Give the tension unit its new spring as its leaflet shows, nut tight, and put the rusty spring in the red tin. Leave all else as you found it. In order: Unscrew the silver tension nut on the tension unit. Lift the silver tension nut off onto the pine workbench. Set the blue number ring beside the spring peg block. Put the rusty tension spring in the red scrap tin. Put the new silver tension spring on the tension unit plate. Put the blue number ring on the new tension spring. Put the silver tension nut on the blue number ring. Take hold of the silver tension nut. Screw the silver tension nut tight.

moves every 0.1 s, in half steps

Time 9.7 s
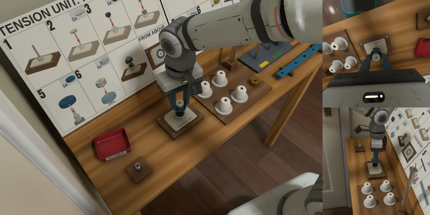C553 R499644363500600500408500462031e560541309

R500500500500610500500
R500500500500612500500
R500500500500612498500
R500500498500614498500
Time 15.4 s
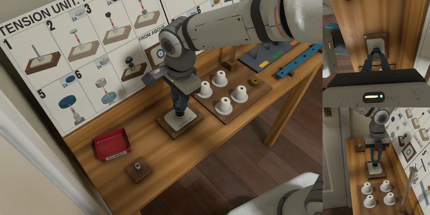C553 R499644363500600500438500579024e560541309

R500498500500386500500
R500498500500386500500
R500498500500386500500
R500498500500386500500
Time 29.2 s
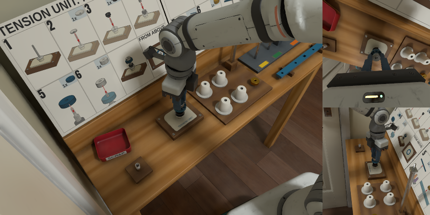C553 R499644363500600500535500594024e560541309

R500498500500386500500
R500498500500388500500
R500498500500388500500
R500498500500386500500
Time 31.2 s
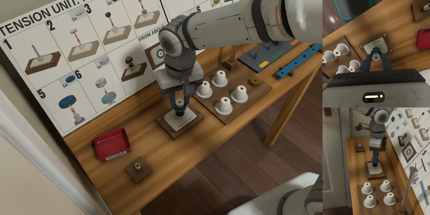C553 R499644363500600500402500480031e560541309

R500500500500614500500
R500500500500614500500
R500500498500612498500
R500500500500612498500
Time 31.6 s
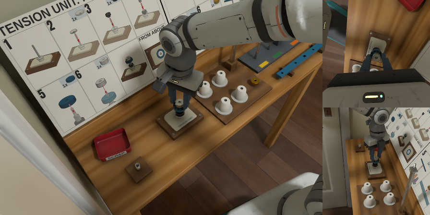C553 R499644363500600500418500557031e560541309

R500500500500614500500
R500500500500614500500
R502498500500614498500
R500500500500614498500
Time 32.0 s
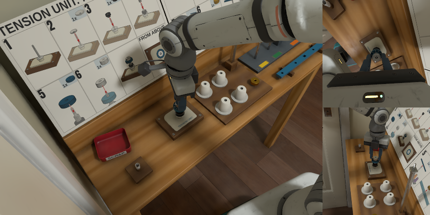C553 R499644363500600500486500599031e560541309

R500500500500612500500
R500500500500612500500
R500500500500614500500
R500500500500614498500
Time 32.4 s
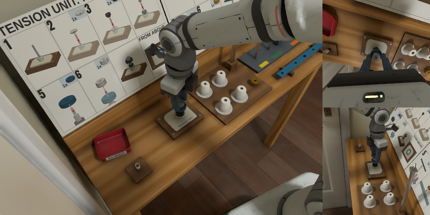C553 R499644363500600500562500578031e560541309

R500498498500614498500
R500498500500612500500
R500500500502612500500
R500500500502614500500
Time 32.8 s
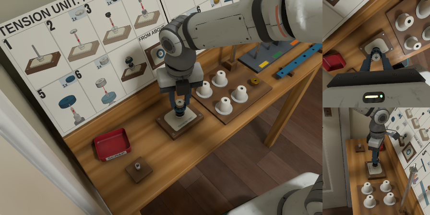C553 R499644363500600500600500508031e560541309

R500500500500614500500
R500500500500614500500
R500500500500614500500
R500500500500612500500
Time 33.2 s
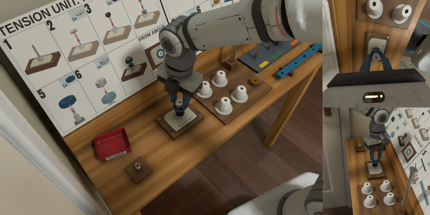C553 R499644363500600500574500433031e560541309

R500498500500612500500
R500500500500614498500
R500500500500614498500
R500500500500614500500
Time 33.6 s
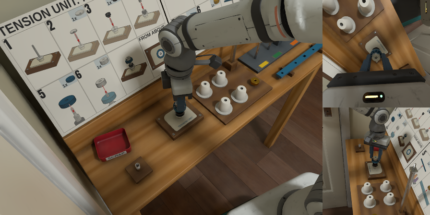C553 R499644363500600500502500400031e560541309

R500498500500606500500
R500498498500568500500
R500500500
hold
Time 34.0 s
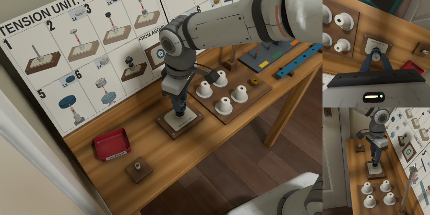C553 R499644363500600499453499412031e560541309

hold
hold
R500500500500488500482
R500498500500472500500
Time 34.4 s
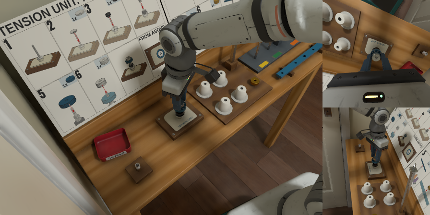C553 R499644363500600500458499409025e560541309

R500498500500440500500
R500498500500408500500
R500498500500392500500
R500496500500388502500
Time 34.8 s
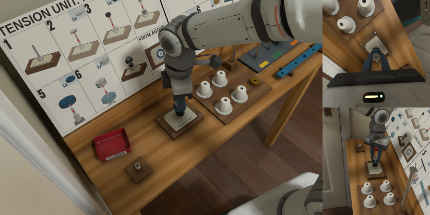C553 R499644363500600500522500402024e560541309

R500496500500388502500
R500496500500388500500
R500496500500388500500
R500496500500388502500
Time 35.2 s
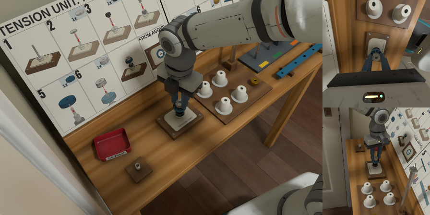C553 R499644363500600500585500448024e560541309

R500496500500388502500
R500494500500388500500
R500494500500388500500
R500494500500388500500
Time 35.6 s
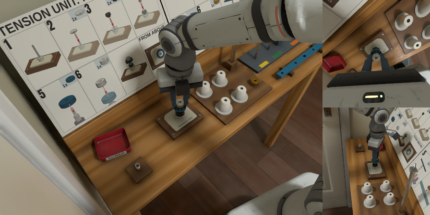C553 R499644363500600500597500526024e560541309

R500494500500388500500
R500494500498388501500
R500494500498390501500
R500496498500390500500
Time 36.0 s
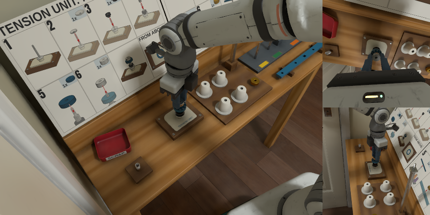C553 R499643363500600499549501587024e561541309

R500500498500388500500
R500500498500388500500
R500498500500388500500
R500498500500396500500
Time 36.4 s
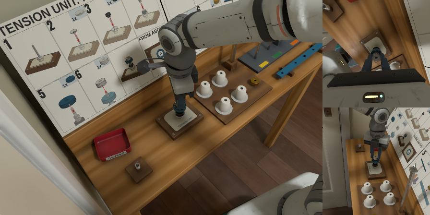C553 R499643363500600500471500596024e561541309

R500498500500432500500
hold
hold
hold
R502494500
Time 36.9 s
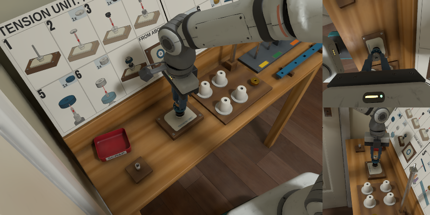C553 R499643363500600500453500588024e561541309

R502486500
R500480500
R496480499
R487482495500498500500
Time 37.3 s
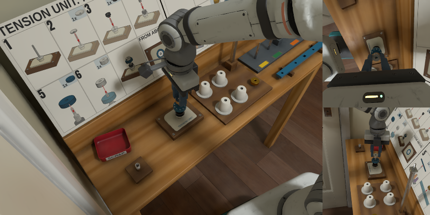C553 R499639363500600500453500588024e562541308

R472484487
R451490475500496500500
R434500469500494500500
R430518468500494500500
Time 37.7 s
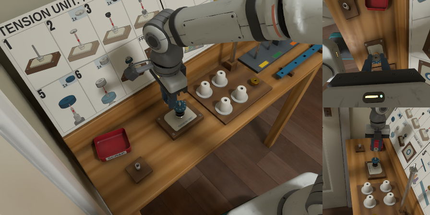C553 R490637358501600500450500587024e558542308

R436538469500494502500
R456560479500494502500
R476576488500494500500
R493582496500496500500
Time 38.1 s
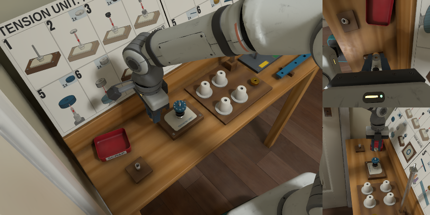C553 R480649354500600500446500584024e548545311

R499580498500496500500
R500562500
R502544500
R502526500
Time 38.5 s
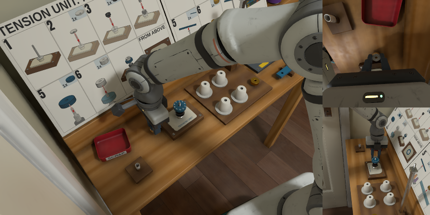C553 R480662354501600500445500584024e542548315

R502516500
R500508500
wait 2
R500500500
hold
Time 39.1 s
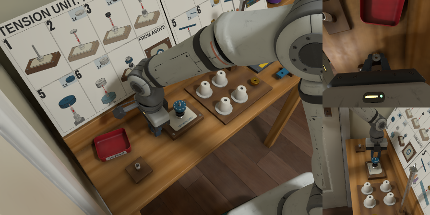C553 R480664354500600500445500584024e542549315

hold
hold
R500500500500500500525
hold
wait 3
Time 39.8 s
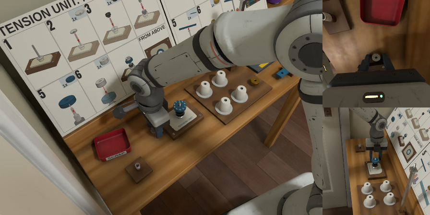C553 R480664354500600500445500584042e542549316

hold
R500494500
R500480500
R500464500500504502500
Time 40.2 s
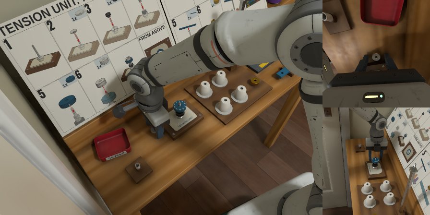C553 R480663354500600500445500584049e542548315

R498454500501516504500
R498450500500526506500
R498448500500534508500
R498450501499538510500
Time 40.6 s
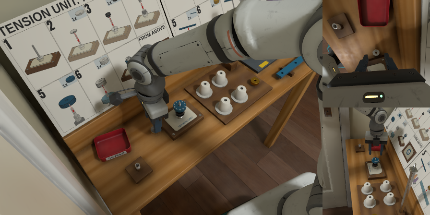C553 R479653353496600501460498591049e548545312

R500452502501538511500
R503456503502538509500
R507460504500538508500
R513466507500538508500
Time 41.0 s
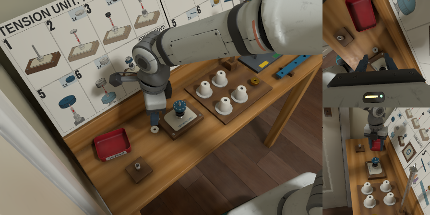C553 R480644354490599503487495599049e555542308

R518470511501536511500
R524476510501536511500
R530480514502538509500
R535486517500538508500
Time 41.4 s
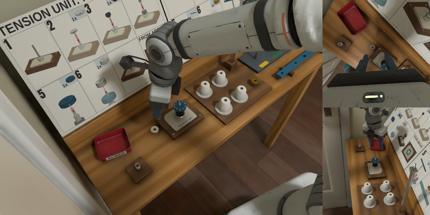C553 R485638356484598508514495599049e562540304

R541492519500538508500
R543498519501538511500
R543502519502538509500
R539506518502536509500
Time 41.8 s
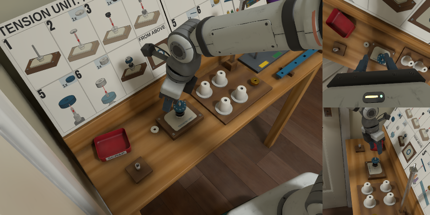C553 R493638360480597513541496591049e569539301

R531512516500534508500
R522520510500534508500
R513526507500530506500
R507528504501524504500
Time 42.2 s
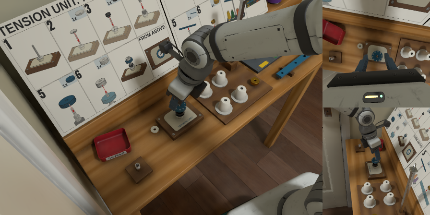C553 R498641363478596518562499579049e571538300

R504532501501512502500
R502530500501504502500
R500518500
hold
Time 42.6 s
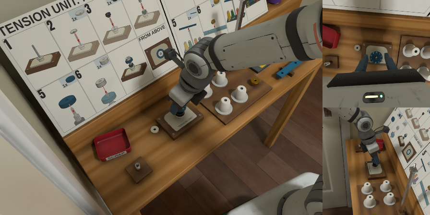C553 R499647363477595520566500575049e569539301

hold
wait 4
R500500500500500500484
hold
hold
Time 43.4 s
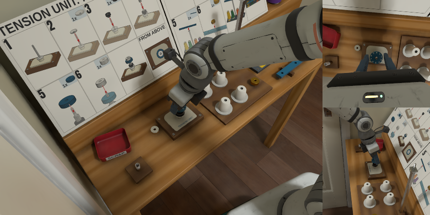C553 R499647363477595520566500575040e569539301

hold
hold
hold
R500494500500500500495
R500484500
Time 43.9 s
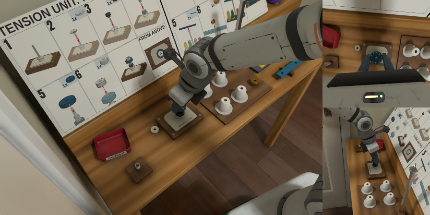C553 R499646363477595520566500575037e569539301

R500470500
R498462500
R492460490498496500500
R480464466500492500500
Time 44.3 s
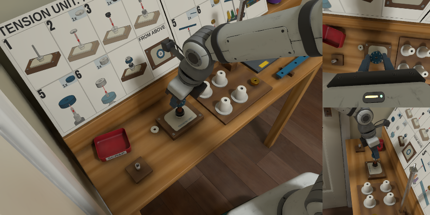C553 R498639362477595519565500576036e572538298

R466472440500488500500
R455486418500484500500
R448502411498484500500
R450524411498484500500
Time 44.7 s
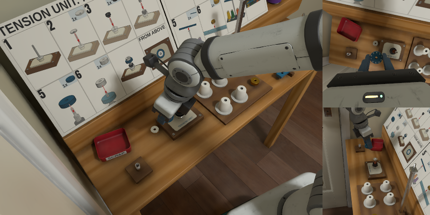C553 R488637345476595517557500582036e574538295

R457544425498482500500
R472566449500482500500
R485582471500484502500
R495588488498486501500
